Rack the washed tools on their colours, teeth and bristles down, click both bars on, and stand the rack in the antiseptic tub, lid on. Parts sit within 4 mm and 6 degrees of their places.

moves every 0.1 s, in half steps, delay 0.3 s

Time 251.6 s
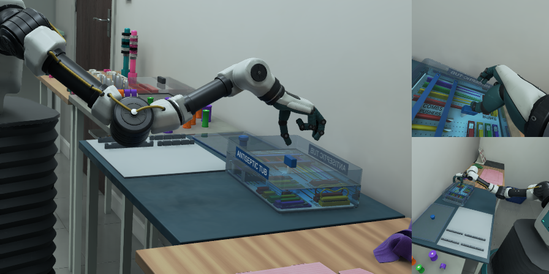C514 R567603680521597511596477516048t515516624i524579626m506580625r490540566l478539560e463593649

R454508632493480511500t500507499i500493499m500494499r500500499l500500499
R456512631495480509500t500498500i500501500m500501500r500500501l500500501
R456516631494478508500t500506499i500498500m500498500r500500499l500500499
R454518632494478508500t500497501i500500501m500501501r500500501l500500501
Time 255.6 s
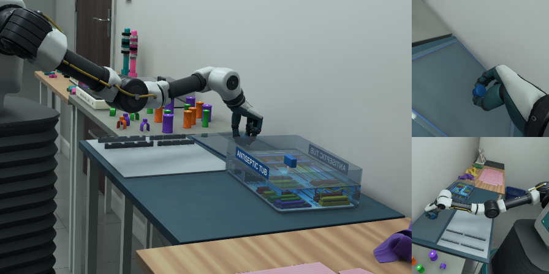C514 R539630765500600500579499562020t515526624i524562625m506561626r490540566l478539560e451587708

R499412480493500498500t501514497i499492498m500494497r500500497l501501497
R499408464489500496500r500500497
R505414444486502496500r500500497l501500497
R508426428487504497500r500500497l500500498
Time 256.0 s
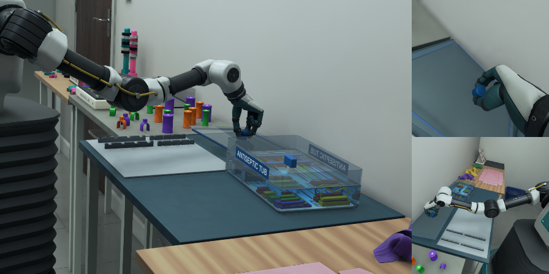C514 R539620764501600499579500562018t515528624i524561625m506561625r490540564l479539558e452586709

R513440413487508497500r500500497l500500498
R517454408489510499500t502512497r500501497l500500498
R519466404489512499500
R520470402492514499500r500501498l500501498
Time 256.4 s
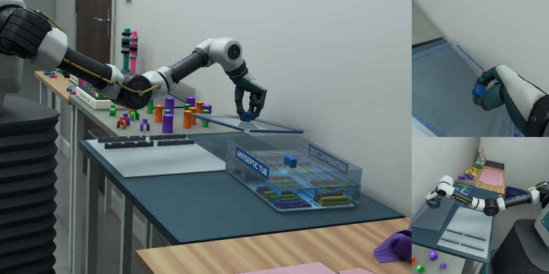C514 R540605752503599490580503560017t515528624i525560626m507560625r490540560l479540555e456585705

R522476401494514499500
R524478401497514500500
R526482400497512500500r499501499l500501499
R526484400500510500500
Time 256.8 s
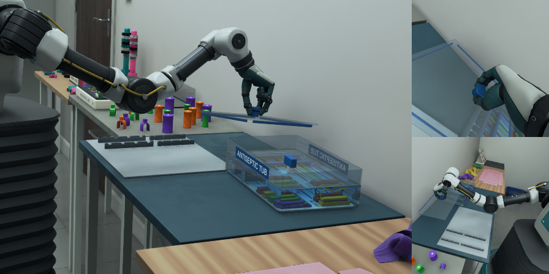C514 R544600735503599484584506554017t515528624i525560626m507560625r490541558l479540553e459586699

R525488399501508502500
R525488399503508500500
R526490400506506501500
R526490400507502499500
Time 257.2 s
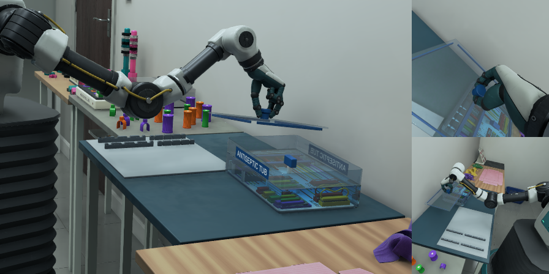C514 R550597712501599483589507546017t515528624i525560626m507560625r490542557l478541551e465587682

R526492397508498501500
R523496400510494499500
R521498410511492501500
R515500422511490501500
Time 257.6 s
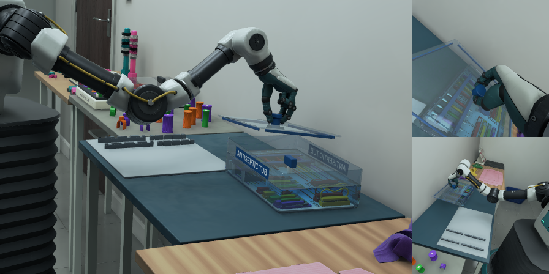C514 R556596692501599487590505544017t515528624i525560626m507560625r490542556l478541551e469585664

R513504437511488501500
R509508451510490499500
R504512468508492501500
R500510484506496501500
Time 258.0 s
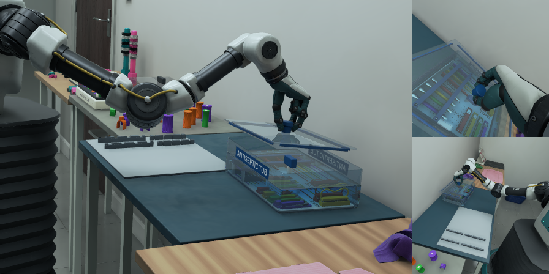C514 R561597675500600494587503549017t515528624i525560626m507560625r490542556l478541551e469581648

hold
R497498500502500499500
hold
R496494498
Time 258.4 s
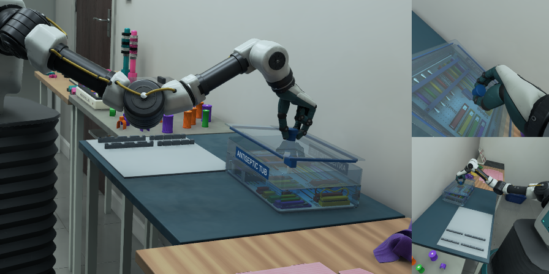C514 R562600669500600500585500553017t515528624i525560626m507560625r490542556l478541551e469580643

hold
hold
hold
hold
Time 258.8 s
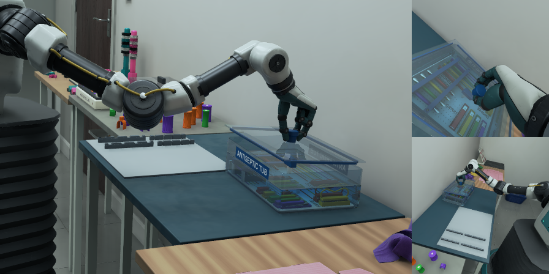C514 R562600669500600500585500553017t515528624i525560626m507560625r490542556l478541551e469580642

hold
Rt503513497i498492497r500501499
hold
R496496501502502496500
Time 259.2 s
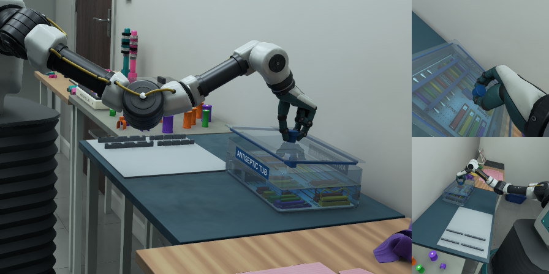C514 R562600669500600500585500553017t515528624i525560626m507560625r490542556l478541551e469580642

R496500501504502492500
R496504501504504489500
R496506501502504490500
R496506501
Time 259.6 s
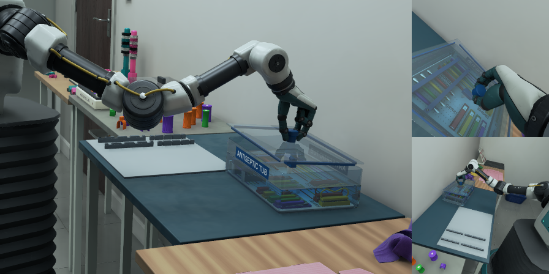C514 R562600669502600501585498553017t516528624i524560625m507560625r490543556l478541551e468581640

R497506500500500497500
R497506500
R497506500
R496506501t500513497i498492498
